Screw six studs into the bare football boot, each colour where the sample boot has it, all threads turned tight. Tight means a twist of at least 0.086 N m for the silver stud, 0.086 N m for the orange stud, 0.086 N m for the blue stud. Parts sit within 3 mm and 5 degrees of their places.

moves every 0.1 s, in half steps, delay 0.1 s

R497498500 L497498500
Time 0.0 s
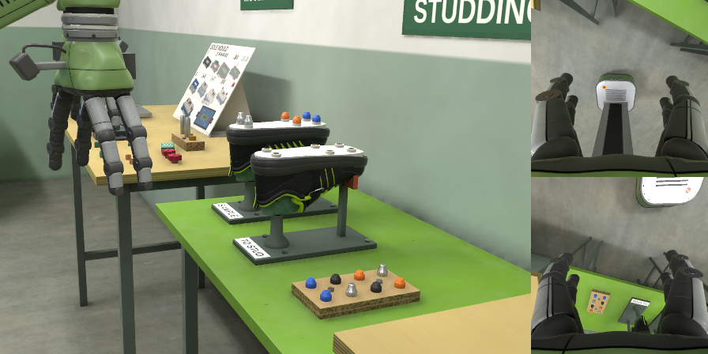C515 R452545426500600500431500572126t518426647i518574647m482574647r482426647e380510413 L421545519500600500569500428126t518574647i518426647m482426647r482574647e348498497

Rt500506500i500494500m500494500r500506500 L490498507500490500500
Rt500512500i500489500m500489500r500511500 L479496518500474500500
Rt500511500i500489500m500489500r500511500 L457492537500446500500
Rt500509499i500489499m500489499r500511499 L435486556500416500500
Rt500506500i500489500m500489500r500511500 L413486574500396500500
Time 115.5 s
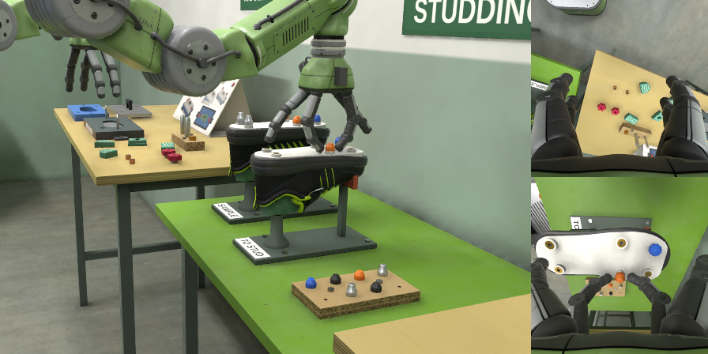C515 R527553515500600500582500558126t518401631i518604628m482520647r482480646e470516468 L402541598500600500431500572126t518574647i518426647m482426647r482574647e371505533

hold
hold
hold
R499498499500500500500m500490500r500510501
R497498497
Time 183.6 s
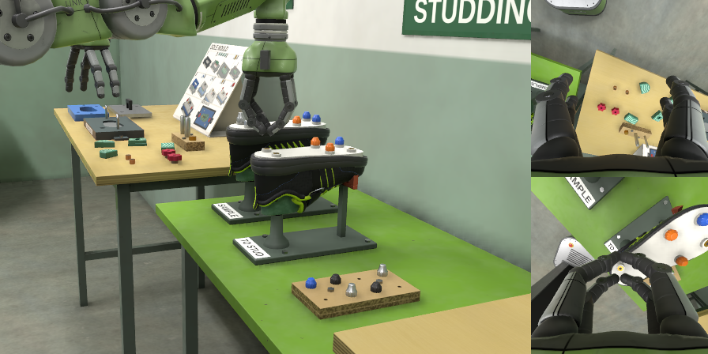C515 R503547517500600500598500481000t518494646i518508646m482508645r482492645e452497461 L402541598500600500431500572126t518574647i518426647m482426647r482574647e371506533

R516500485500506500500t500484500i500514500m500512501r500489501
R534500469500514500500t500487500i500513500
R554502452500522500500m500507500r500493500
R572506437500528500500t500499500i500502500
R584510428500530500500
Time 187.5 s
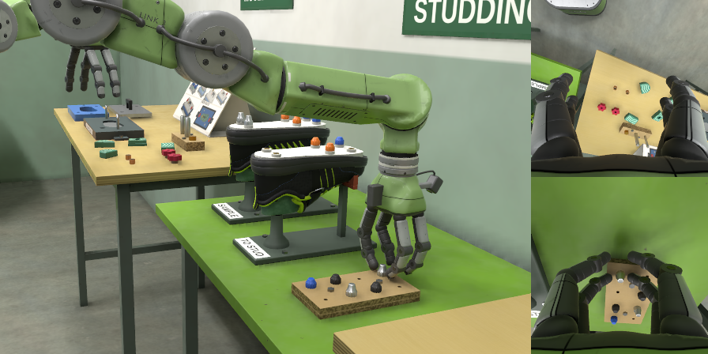C515 R552594476500600500552500415019t518483646i518518647m482518647r482482646e482511450 L402541598500600500431500572126t518574647i518426647m482426647r482574647e371506533

Rt500505500i500495500m500495500r500505500
Rt500505500i500495500m500495500
Rt500505500i500495500m500500499r500505500
Rt500505500i500494500m500501499r500499500
Rt500505500i500494499r500500499
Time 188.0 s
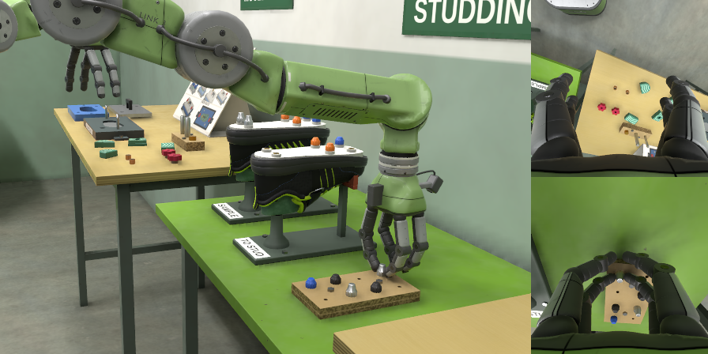C515 R552594476500600500552500415004t518491646i518511647m482515647r482486647e482511450 L402541598500600500431500572126t518574647i518426647m482426647r482574647e371506533

Rt500505500i500494500r500499500
Rt500502499i500496498m500495499r500506498
Rt500505497i500491495m500489496r500512496
Rt500501498i500496497m500495498r500507498
hold
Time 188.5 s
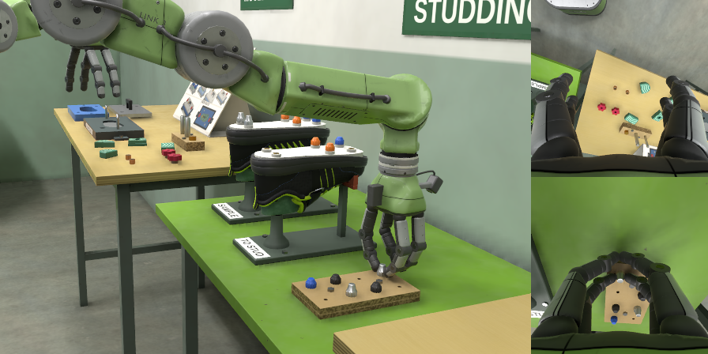C515 R552594476500600500552500415000t518494646i518506646m482514646r482488646e482511450 L402541598500600500431500572126t518574647i518426647m482426647r482574647e371506533

hold
R499494499m500495499
R499486499
R499478499
R497476500501500501500
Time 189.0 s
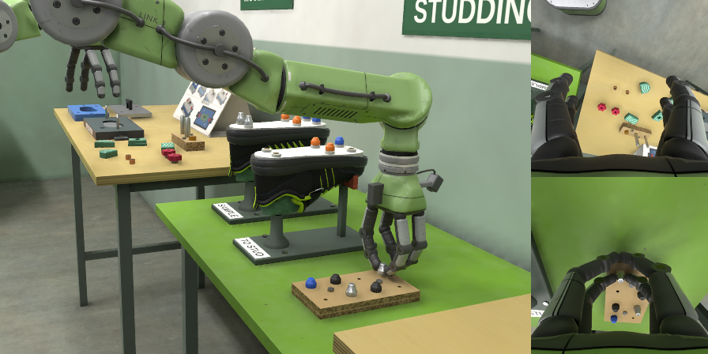C515 R552593476500600500552500415000t518493646i518506646m482515647r482488646e481510450 L402541598500600500431500572126t518574647i518426647m482426647r482574647e371506533

R497480500
hold
hold
hold
R499494499
R499488499
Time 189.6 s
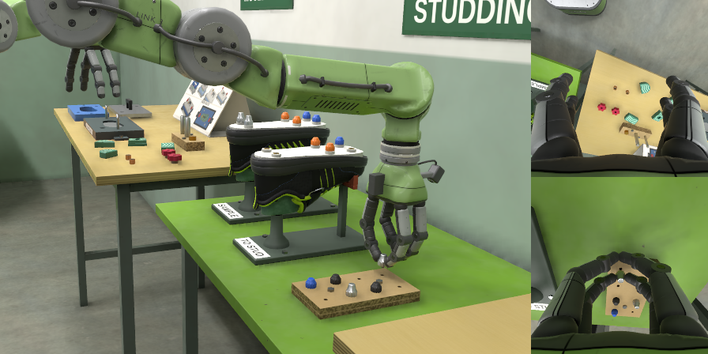C515 R552590476500600500552501415000t518493646i518506646m482515647r482488646e481510450 L402541598500600500431500572126t518574647i518426647m482426647r482574647e371506533

R499478499
R496466499
R494444500500498500500
R494422503500496500500
R490402507500488500500
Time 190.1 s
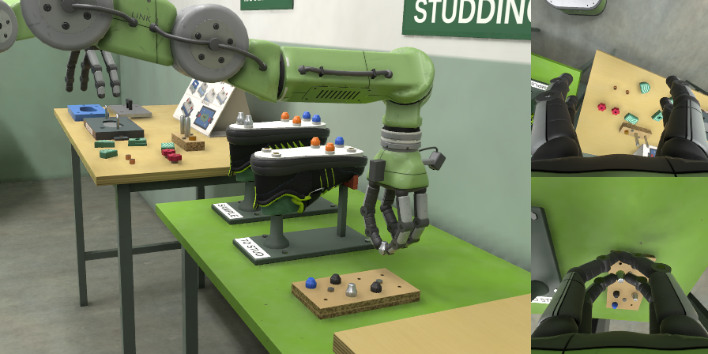C515 R552581476500600501553501415000t518493646i518506646m482515647r482488646e479507449 L402541598500600500431500572126t518574647i518426647m482426647r482574647e371506533

R484392513500480500500
R473390521499474501500
R463396531499470501500
R447408544499466501500
R433420555499466501500
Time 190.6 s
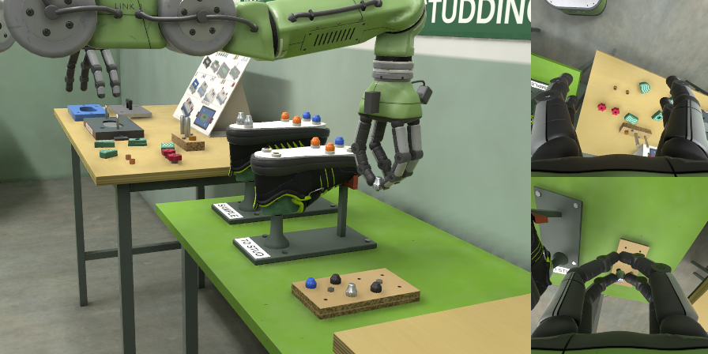C515 R546554482501600501569500427000t518493646i518506646m482515647r482488646e474498451 L402541598500600500431500572126t518574647i518426647m482426647r482574647e371506533

R422442563499466501500
R413460569500466503500
R409480573500466503500
R408492574500466503500
R405500574499466501500
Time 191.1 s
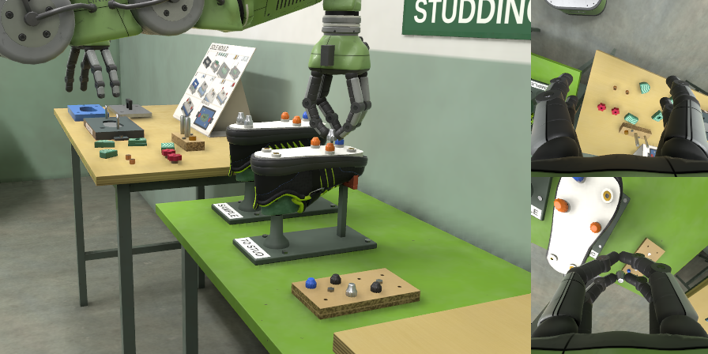C515 R525543499500600500587500451000t518493646i518506646m482515647r482488646e461495456 L402541598500600500431500572126t518574647i518426647m482426647r482574647e371506533

R406500573500466500500
R416504566501468501500
R429508556501472501500
R452514537501478501500
R473518518501486501500
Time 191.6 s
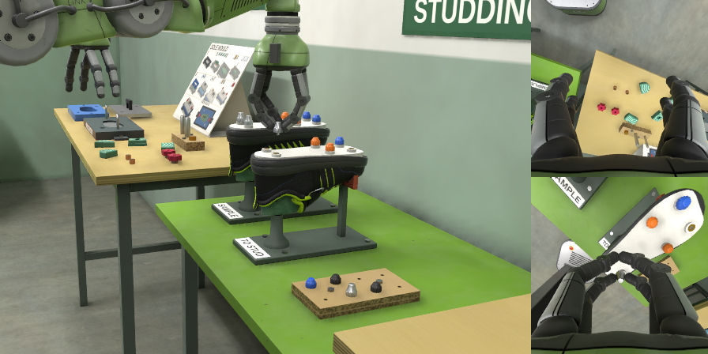C515 R504545516500600500597500477000t518493646i518506646m482515647r482488646e452497460 L402541598500600500431500572126t518574647i518426647m482426647r482574647e371506533

R490514504
hold
R500498497500500500500
hold
hold
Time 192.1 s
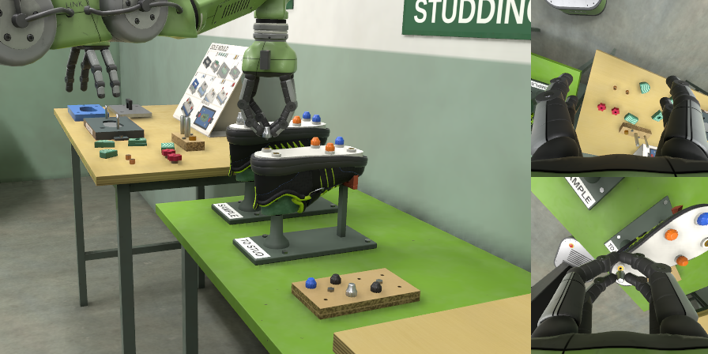C515 R502547517500600500598500481000t518493646i518506646m482515647r482488646e452497461 L402541598500600500431500572126t518574647i518426647m482426647r482574647e371506533

hold
hold
R500500497
hold
R501500496
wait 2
R497498497
hold
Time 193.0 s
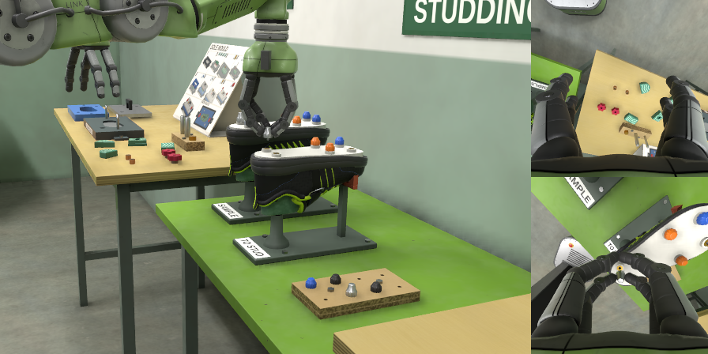C515 R503547517500600500598500481000t518493646i518506646m482515647r482488646e452498460 L402541598500600500431500572126t518574647i518426647m482426647r482574647e371506533

R499502499
R500506497
R500510497
R499512496
R499512496
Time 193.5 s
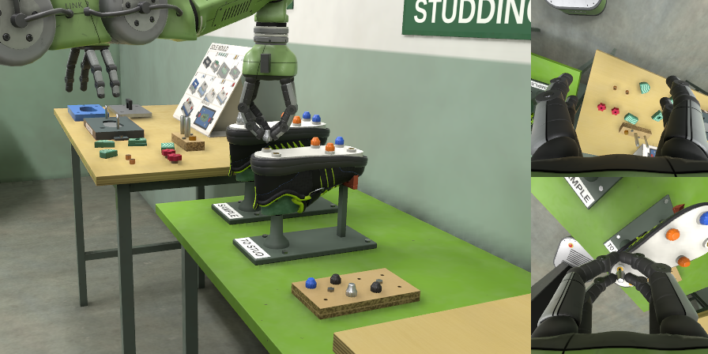C515 R503549517500600500598500481000t518493646i518506646m482515647r482488646e452499460 L402541598500600500431500572126t518574647i518426647m482426647r482574647e371506533

R499512499
R499510499
R499508499
hold
hold
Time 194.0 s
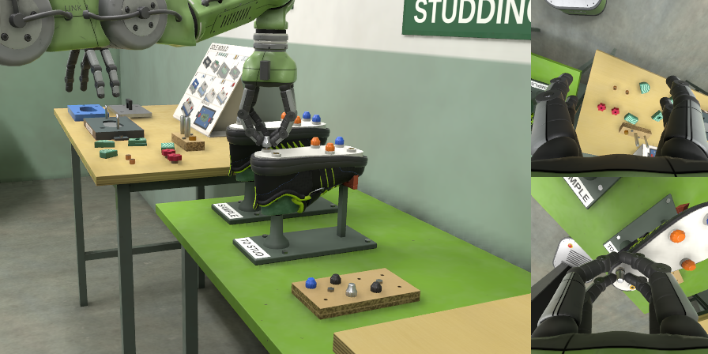C515 R503551517500600500598500481000t518493646i518506646m482515646r482488646e451500460 L402541598500600500431500572126t518574647i518426647m482426647r482574647e371506533

R504502496500522500500
R509502494500550500500
R511502492500582500500
R514502489500604500500
R513502485500616500500
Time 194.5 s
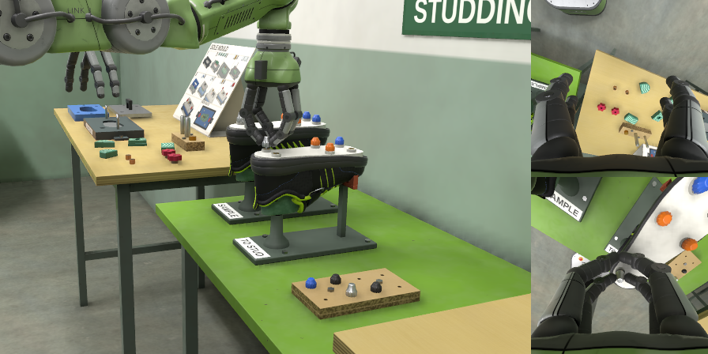C515 R505551516500600500576500435000t518493646i518506646m482514646r482487646e453502461 L402541598500600500431500572126t518574647i518426647m482426647r482574647e371506533

R510502482500620500500
R506502480500622500500
R503502480500620500500
R499502479500620500500
R493502479500620500500
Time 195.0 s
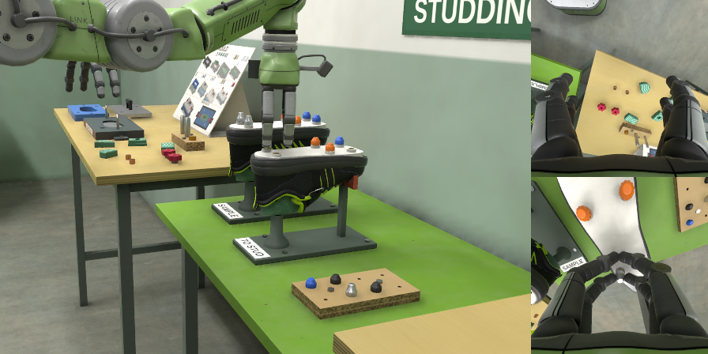C515 R506551512500600500482500402000t518493646i518506646m482515646r482487646e454508459 L402541598500600500431500572126t518574647i518426647m482426647r482574647e371506533

R490502482500622500500
R487502484499622501500
R483502486499620501500
R482502490499620501500
R480502494499620501500
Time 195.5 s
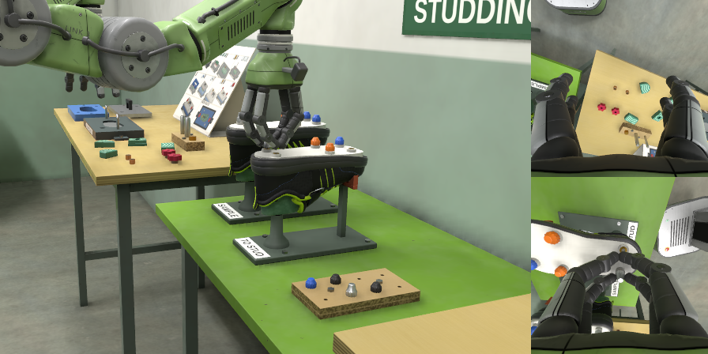C515 R504551508500600500405500468000t518493646i518506646m482515646r482487646e452514457 L402541598500600500431500572126t518574647i518426647m482426647r482574647e371506533

R480502497499620501500
R479502501500620500500
R480502506500620500500
R483502508499620501500
R486502511499620501500
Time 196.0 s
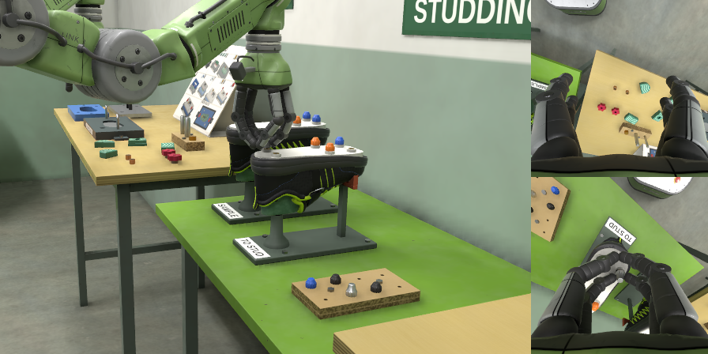C515 R499551509500600500425500566000t518493646i518506646m482514646r482487646e450517457 L402541598500600500431500572126t518574647i518426647m482426647r482574647e371506533

R489502514500620500500
R491502517500620500500
R496502518501620501500
R500502517501620501500
R503502517501620501500
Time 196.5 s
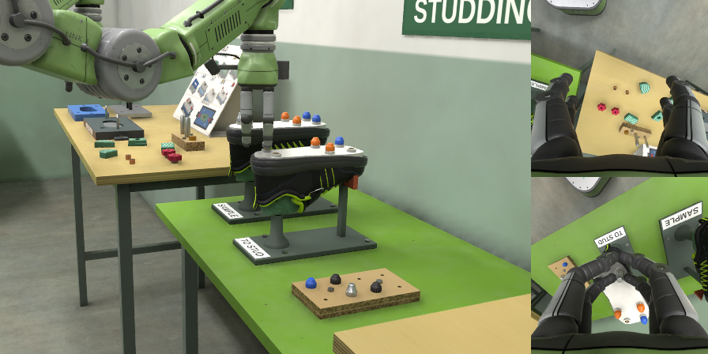C515 R498551513501600500520500598000t518493646i518506646m482514646r482487646e450517460 L402541598500600500431500572126t518574647i518426647m482426647r482574647e371506533

R507502516501620501500
R510502513501620501500
R513502510500616500500
R511502506500598500500
R508502503501572501500
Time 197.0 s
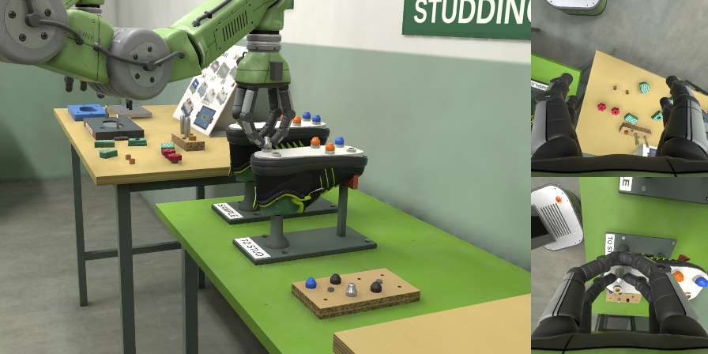C515 R500551517500600499593500536000t518493646i518506646m482514646r482486647e453517463 L402541598500600500431500572126t518574647i518426647m482426647r482574647e371506533

R504502501501540501500
hold
hold
Re490472490
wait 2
Rt500488501i500509501m500506500r500494500
Rt500485501i500508500m500508500r500492500
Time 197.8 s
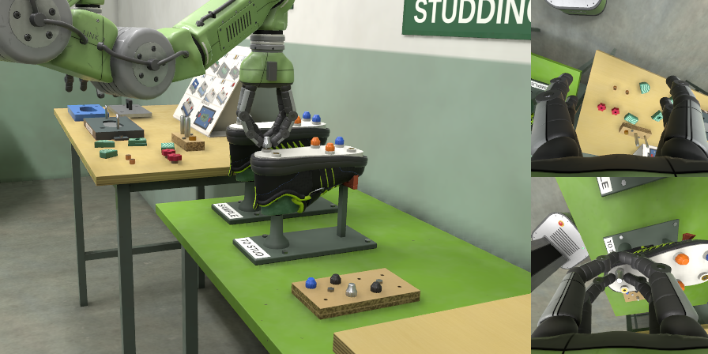C515 R501551517500600500598500519000t518493646i518506646m482514646r482486646e454517463 L402541598500600500431500572126t518574647i518426647m482426647r482574647e371506533

Rt500476505i500516505m500508499r500492499
Rt500475503i500516504m500505500r500494500
Rt500475501i500516503m500501500r500499500
Rt500474499i500516502m500498501r500501501
Rt500474497i500516502r500502501
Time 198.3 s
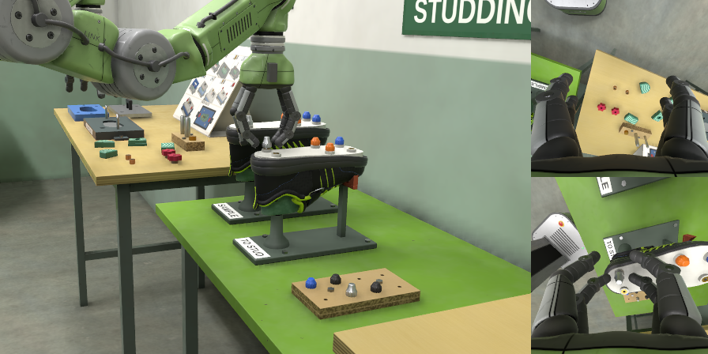C515 R501552517500600500598501520053t518457650i518527650m482522646r482478646e454517463 L402541598500600500431500572126t518574647i518426647m482426647r482574647e371506533

Rt500475495i500517501
Rt500475492i500517500
Rt500481493i500517499
Rt500486495i500517498
Rt500491497i500517497
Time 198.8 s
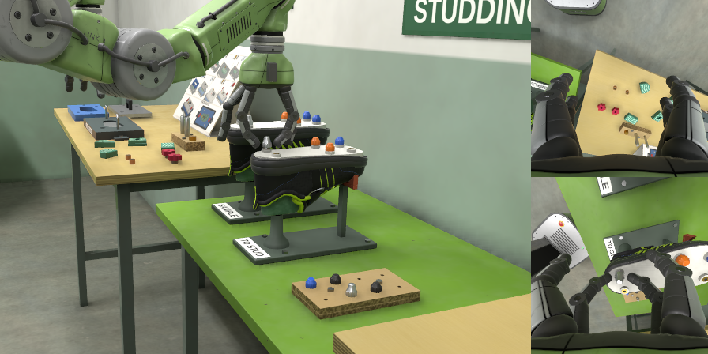C515 R501552517500600500598501520116t518420641i518552651m482519647r482480647e454517463 L402541598500600500431500572126t518574647i518426647m482426647r482574647e371506533

R499498496501496499500t500491496i500521494
R496494496501478499500t500491496i500520493
R492488494500452500500t500491495i500520492
R487486493500420500500t500492495i500519490
R486488489500396500500t500492494i500519489
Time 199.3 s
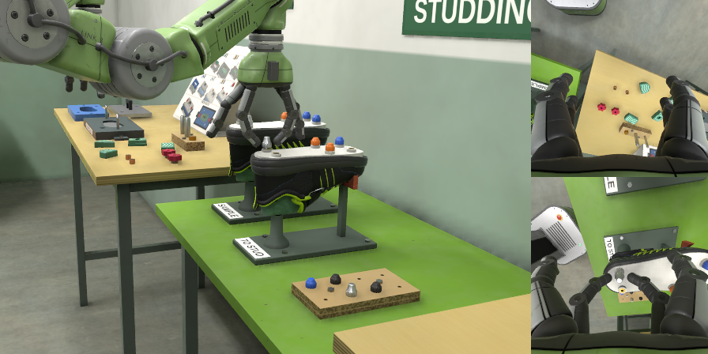C515 R500551517500600500591500542126t518406635i518581643m482519647r482480647e452515462 L402541598500600500431500572126t518574647i518426647m482426647r482574647e371506533

R486490486500386500500t500493495i500515491
R489492483500384500500t500495496i500510493
R492496483500384500500t500497497i500508494
R496498482500382500500t500499499i500506495
R500498480500382500500t500501501
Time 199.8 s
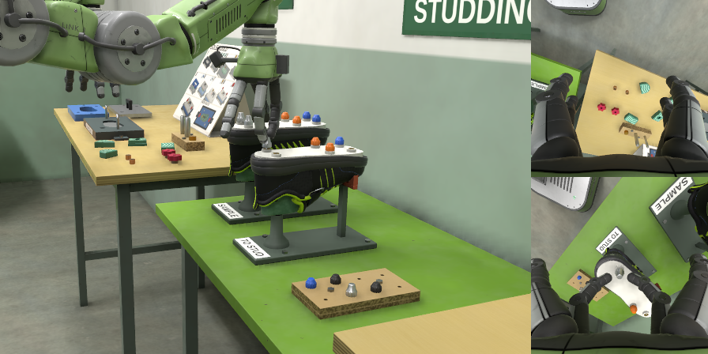C515 R497549513500600500513500599126t518397629i518600631m482519647r482480647e449510458 L402541598500600500431500572126t518574647i518426647m482426647r482574647e371506533

R503498480500382500500t500503502
R507498482500384500500t500502501
R510500484500384500500
R511500486499384499500t500501501
R514498489499382499500t500502501i500501500
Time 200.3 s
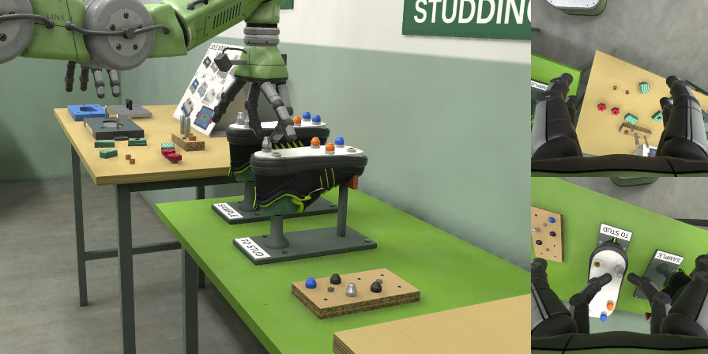C515 R499549509500600500421500561126t518400630i518603628m482519647r482480647e448505455 L402541598500600500431500572126t518574647i518426647m482426647r482574647e371506533

R517498492500382500500e507486501
R517498497500382500500t500501500e511496506
R517500500501384499500e513496507
R514500503501384499500e511490509
R513498507500382500500e513492510
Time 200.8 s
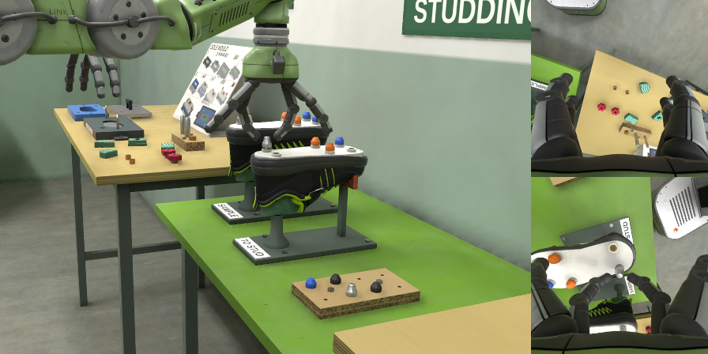C515 R504549509500600500407500463126t518402631i518604628m482519647r482480647e450502456 L402541598500600500431500572126t518574647i518426647m482426647r482574647e371506533

R511498509500382500500
R510498513501382499500
R506498514501384499500e508488511
R501498516501384499500
R499500516500382500500e507494513
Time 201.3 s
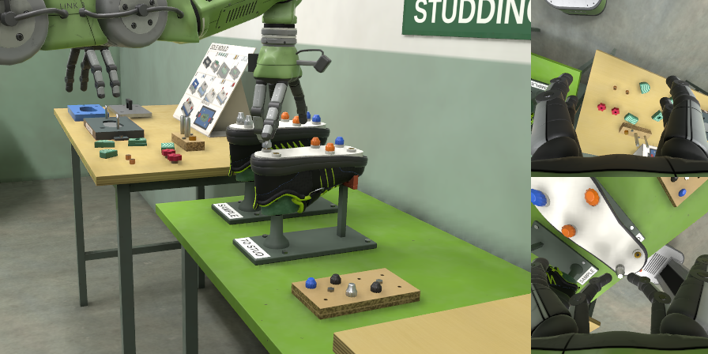C515 R506549512500600500486500401126t518401631i518604628m482519647r482480647e452499458 L402541598500600500431500572126t518574647i518426647m482426647r482574647e371506533

R496500516500382500500e503494511
R491504514500382500500e501500510
R489504511503382500500e497500506
R486508508500386500500
R486510506500406500500e494500503
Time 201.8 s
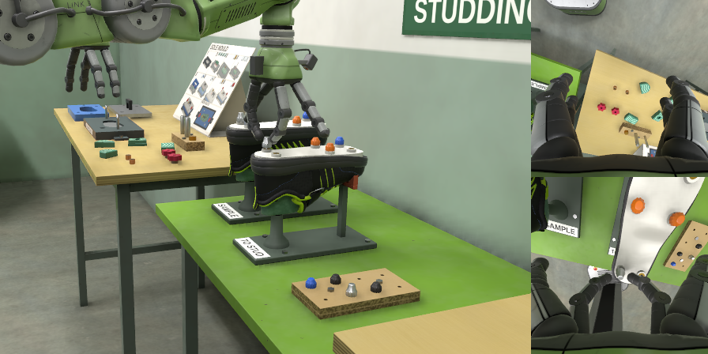C515 R505550516500600500579500438126t518401631i518604628m482519647r482480647e452497460 L402541598500600500431500572126t518574647i518426647m482426647r482574647e371506533

R489508503500432500500e496506501
R494506500501464501500
hold
R500500497500498500500
hold
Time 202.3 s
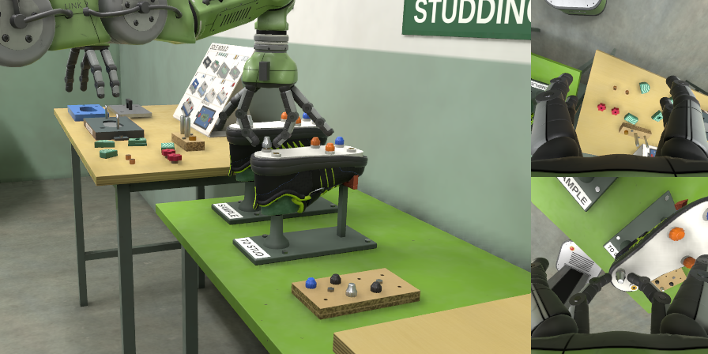C515 R503552517500600500597500476126t518401631i518604628m482519647r482480647e452498460 L402541598500600500431500572126t518574647i518426647m482426647r482574647e371506533

Rm500491500r500509500
Rm500490500r500510500
hold
Rm500491499r500505499
Rm500487497r500509498
Rm500485496r500512496
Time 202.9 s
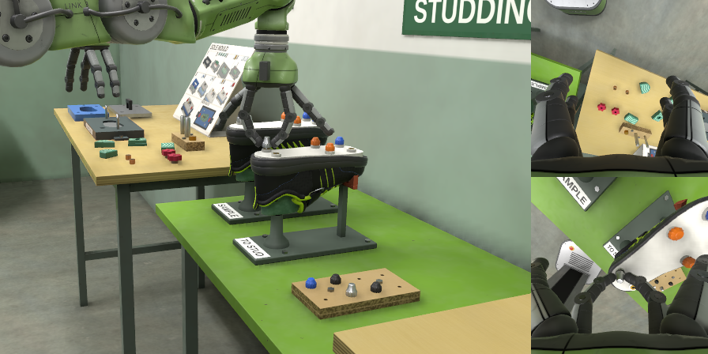C515 R503551517500600500597500476126t518401631i518604628m482513649r482487648e452498460 L402541598500600500431500572126t518574647i518426647m482426647r482574647e371506533

Rm500483494r500516494
Rm500481492r500518492
Rr500519492
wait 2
R501500496500524500500
R506500494500552500500
R509500492501582499500
R510500487501604499500
R509500483500616500500
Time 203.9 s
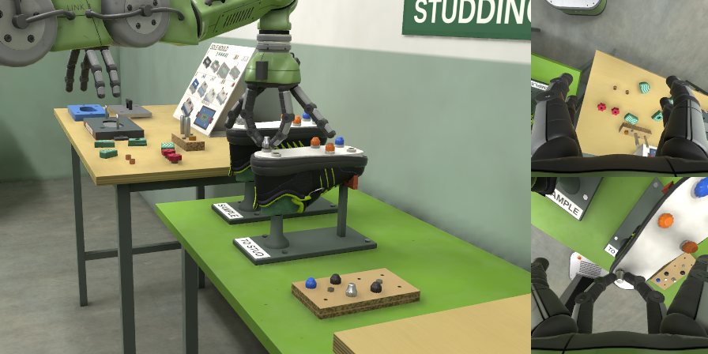C515 R505551516500600500579500439126t518401631i518604628m482513649r482487648e452501460 L402541598500600500431500572126t518574647i518426647m482426647r482574647e371506533

R507500482500620500500
R503500480500620500500
R499500479500620500500
R494500480500620500500
R490500482500618500500
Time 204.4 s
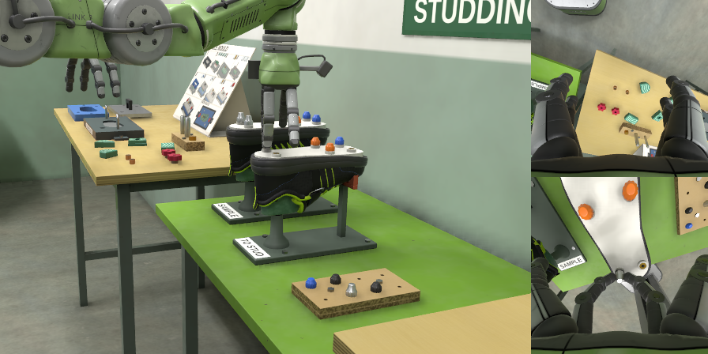C515 R506551512500600500486500401126t518401631i518604628m482513648r482487648e453507458 L402541598500600500431500572126t518574647i518426647m482426647r482574647e371506533

R487500484500618500500
R485500487500618500500
R482500490500620500500e492514494
R480500491500620500500e490506493
R479500496500618500500e490500496
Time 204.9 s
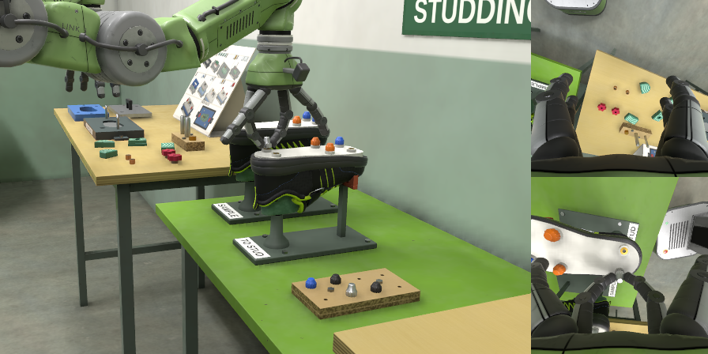C515 R504551508500600500407500463126t518401631i518604628m482513648r482487648e451511456 L402541598500600500431500572126t518574647i518426647m482426647r482574647e371506533

R479500501499618501500e492500497
R480500506499618501500e493498501
R482500507500620500500e493496501 Le501502501
R484500510500618500500e496498504
R486500514500618500500e500502508
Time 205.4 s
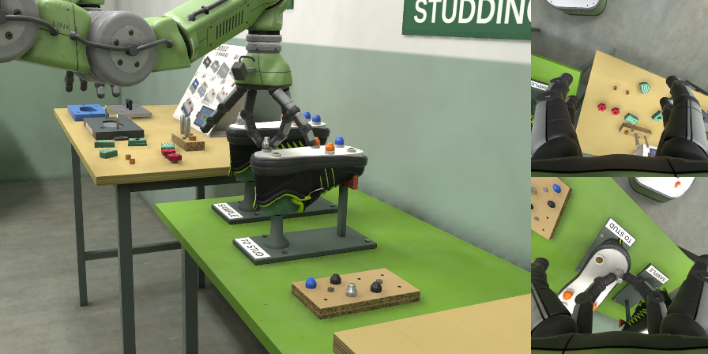C515 R499551509500600500422500563126t518401631i518604628m482513648r482487648e448511456 L402541598500600500431500572126t518574647i518426647m482426647r482574647e371506533

R490500516500618500500e503502511
R494500517501618501500e504498513
R497500517501618501500m500495497r500507497e507498513
R501500516500620500500m500493496r500511495e508500514
R504502516500618500500m500492495r500514494e507500513
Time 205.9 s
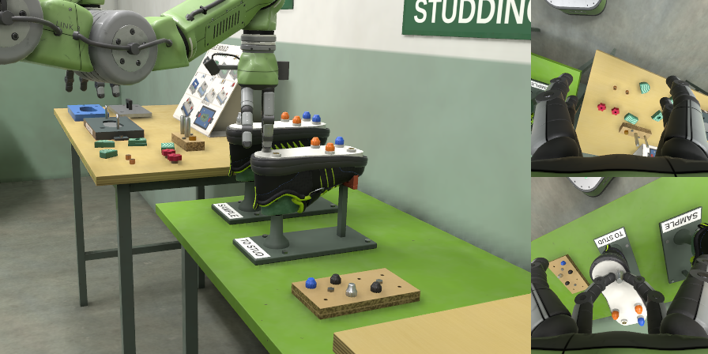C515 R497552513500600500516500599126t518401631i518604628m482513648r482486648e449511458 L402541598500600500431500572126t518574647i518426647m482426647r482574647e371506533

R508500514501618499500m500488494r500517492e510500513
R511498511501618499500m500485493r500518492e511502511
R514498509500618500500m500483493
R517498506500618500500
R517498503501616499500
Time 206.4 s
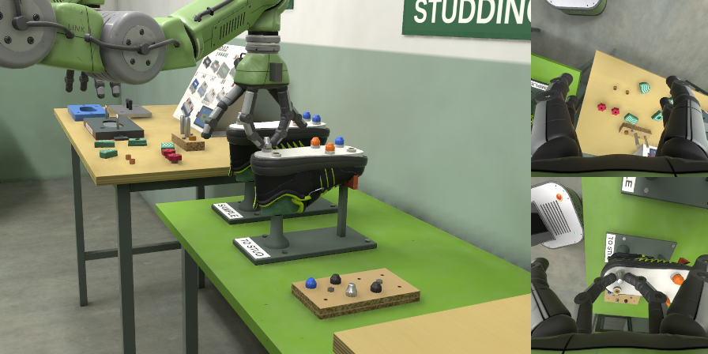C515 R500552517499600499594501535126t518401631i518604628m482514647r482487647e452513462 L402541598500600500431500572126t518574647i518426647m482426647r482574647e371506533

R513498499501596499500
R510498496501570499500
R506498497500538500500m500494500r500504500
Rm500491499r500507499
Rm500488498r500510498
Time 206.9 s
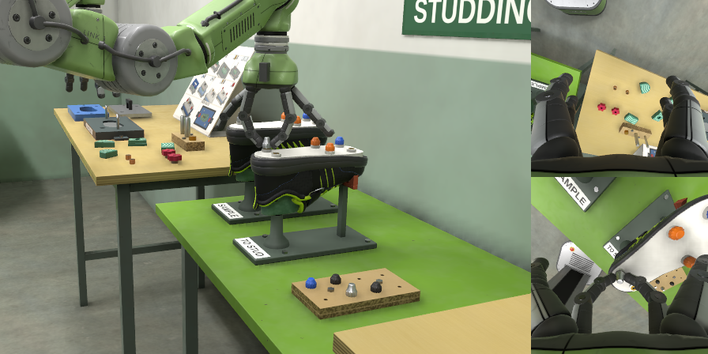C515 R503552517500600500596500472126t518401631i518604628m482514648r482486648e455515463 L402541598500600500431500572126t518574647i518426647m482426647r482574647e371506533

Rm500485496r500514496
Rm500494498r500505498
Rm500497498r500502498
Rm500500497r500499498
Rm500504498r500496498
Rm500506498r500495499
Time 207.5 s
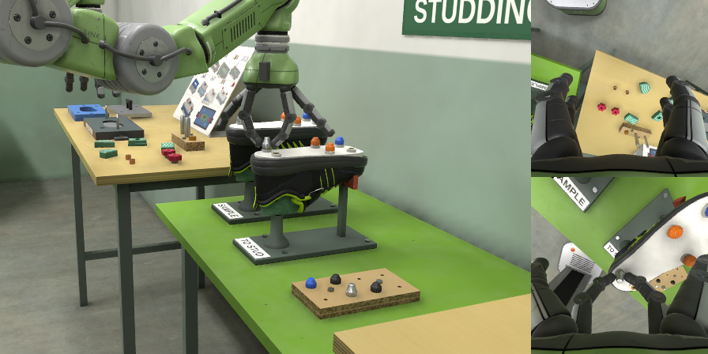C515 R503552517500600500596500472126t518401631i518604628m482515647r482485647e454515463 L402541598500600500431500572126t518574647i518426647m482426647r482574647e371506533

Rm500507500r500494500
Rm500503501r500498501
Rm500500501
hold
Rm500499499r500500499
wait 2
R494498497501476499500
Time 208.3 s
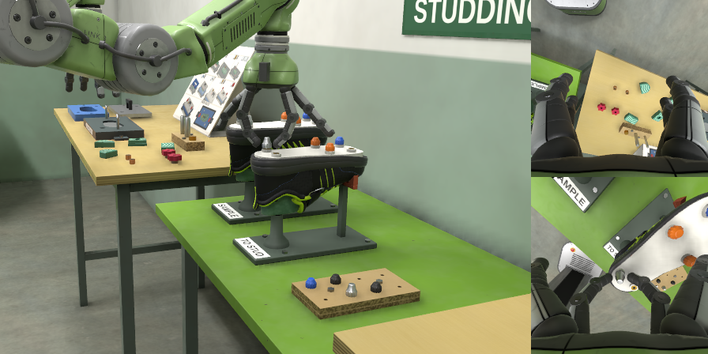C515 R503552517500600500596500472126t518401631i518604628m482519647r482481647e454515463 L402541598500600500431500572126t518574647i518426647m482426647r482574647e371506533

R490498499500450500500
R486498497500418500500
R483498494500396500500
R482500493500382500500
R482500490500380500500
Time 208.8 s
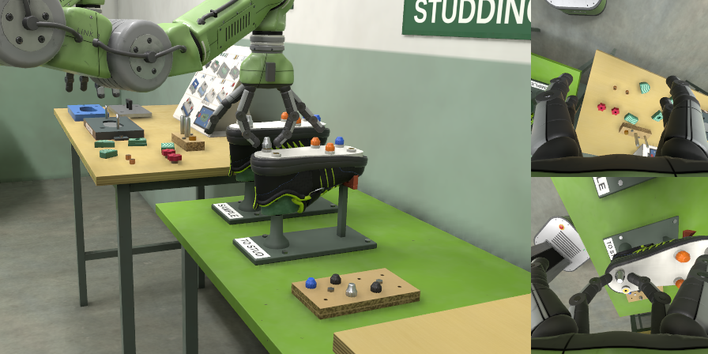C515 R500552517500600500594500534126t518401631i518604628m482519646r482481646e451513461 L402541598500600500431500572126t518574647i518426647m482426647r482574647e371506533

R485498487500380500500
R489498483500382500500
R493498482500382500500
R494500480499380501500
R500500480499380501500
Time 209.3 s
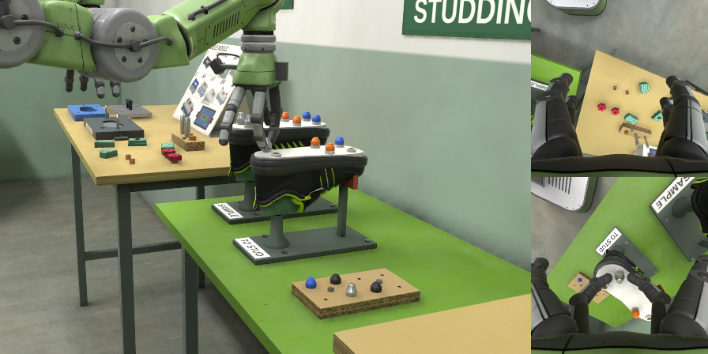C515 R497552513500600500515500599126t518401631i518604628m482519646r482481646e448509457 L402541598500600500431500572126t518574647i518426647m482426647r482574647e371506533

R503500480500380500500
R507498482500382500500e496470487 Le501502501
R510498482500382500500e500482492
R513498485500380500500e506494497
R514502489500380500500e508502500
